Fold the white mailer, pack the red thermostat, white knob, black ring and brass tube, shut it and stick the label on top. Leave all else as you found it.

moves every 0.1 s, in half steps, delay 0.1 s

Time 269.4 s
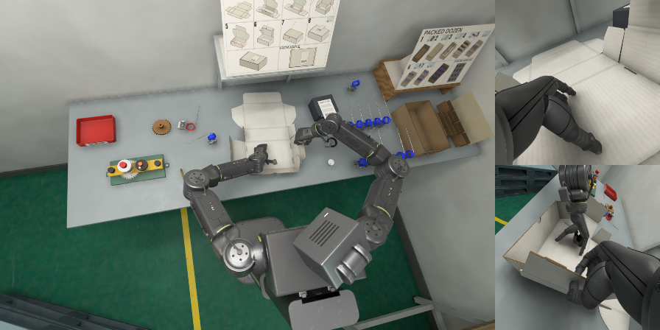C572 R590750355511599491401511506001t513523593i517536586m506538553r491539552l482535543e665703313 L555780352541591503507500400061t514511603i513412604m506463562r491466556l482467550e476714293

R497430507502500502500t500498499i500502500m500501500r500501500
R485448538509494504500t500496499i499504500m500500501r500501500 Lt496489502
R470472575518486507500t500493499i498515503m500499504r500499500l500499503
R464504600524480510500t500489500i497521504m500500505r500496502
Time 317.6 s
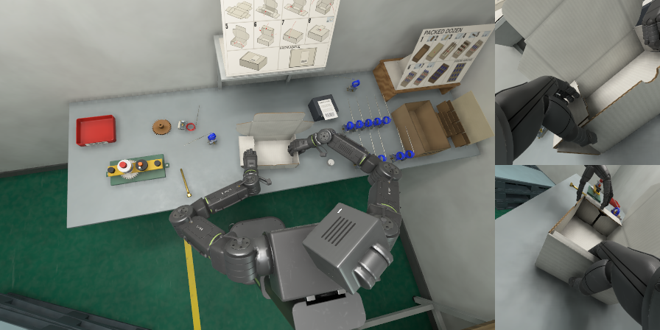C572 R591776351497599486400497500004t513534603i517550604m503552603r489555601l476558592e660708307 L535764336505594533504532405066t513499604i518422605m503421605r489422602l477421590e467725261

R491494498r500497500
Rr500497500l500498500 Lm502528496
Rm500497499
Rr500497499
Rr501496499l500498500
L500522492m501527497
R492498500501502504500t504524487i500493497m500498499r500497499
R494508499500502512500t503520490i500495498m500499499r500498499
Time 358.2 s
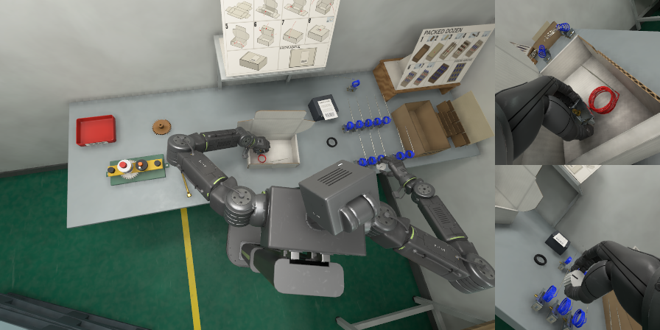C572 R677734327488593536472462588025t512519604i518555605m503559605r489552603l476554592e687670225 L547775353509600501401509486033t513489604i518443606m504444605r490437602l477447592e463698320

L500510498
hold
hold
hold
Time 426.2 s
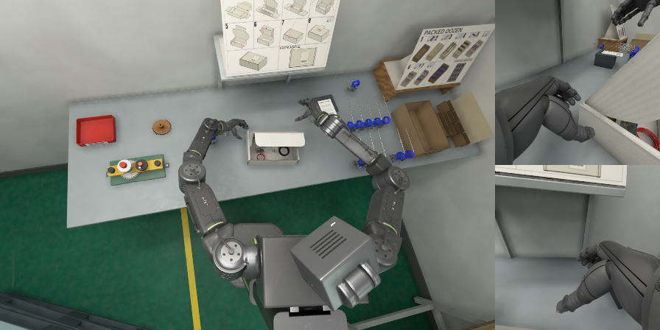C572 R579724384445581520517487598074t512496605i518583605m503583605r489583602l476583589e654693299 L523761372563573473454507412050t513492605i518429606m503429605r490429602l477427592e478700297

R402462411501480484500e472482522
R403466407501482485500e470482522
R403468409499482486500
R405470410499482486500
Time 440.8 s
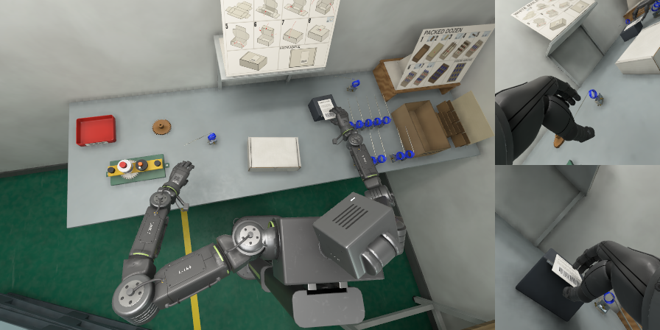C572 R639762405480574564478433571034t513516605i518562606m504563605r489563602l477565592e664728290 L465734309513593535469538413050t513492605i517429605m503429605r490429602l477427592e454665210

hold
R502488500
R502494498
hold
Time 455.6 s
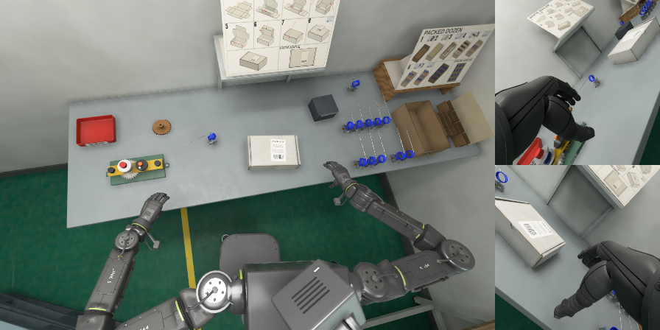C572 R617736313492597523472475593081t513490603i518589604m504589605r489590602l477587586e681677233 L444734276513593535469538413050t513492605i517429605m503429605r490429602l477427592e432665178

hold
hold
hold
hold
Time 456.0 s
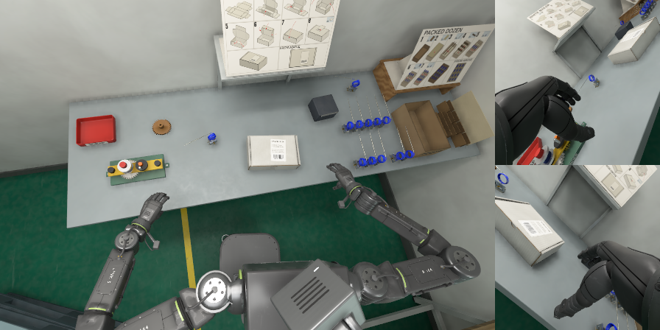C572 R619736312491597524471475592081t513490603i518589604m504589605r489590602l477587586e681676230 L444734277513593535469538413050t513492605i517429605m503429605r490429602l477427592e432665178

hold
hold
hold
hold
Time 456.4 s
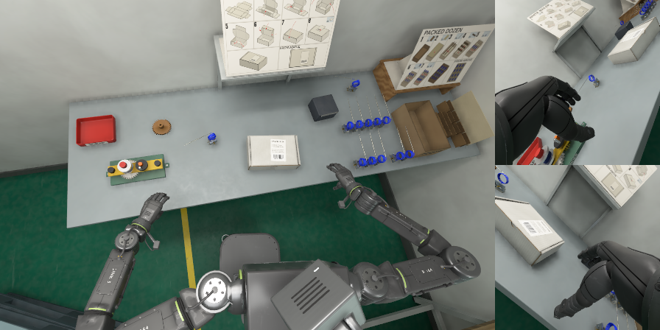C572 R619736312491597524471475592081t513490603i518589604m504589605r489590602l477587586e681676230 L444734277513593535469538413050t513492605i517429605m503429605r490429602l477427592e432665178

hold
hold
hold
hold
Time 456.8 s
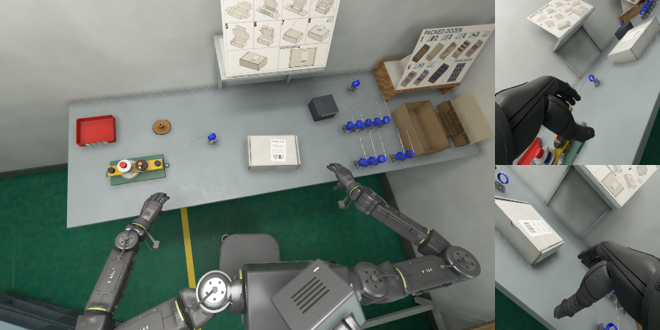C572 R619736312491597524471475592081t513490603i518589604m504589605r489590602l477587586e681676230 L444734277513593535469538413050t513492605i517429605m503429605r490429602l477427592e432665178

hold
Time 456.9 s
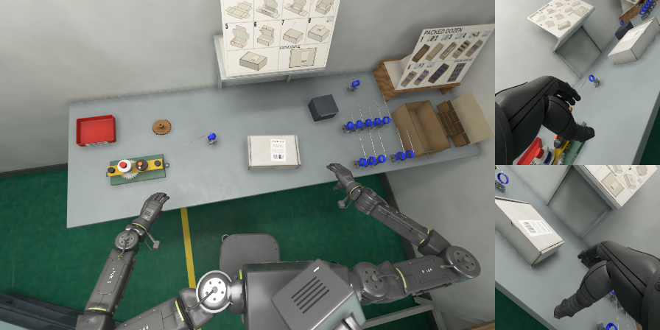C572 R619736312491597524471475592081t513490603i518589604m504589605r489590602l477587586e681676230 L444734277513593535469538413050t513492605i517429605m503429605r490429602l477427592e432665178

hold
hold
hold
hold
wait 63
done
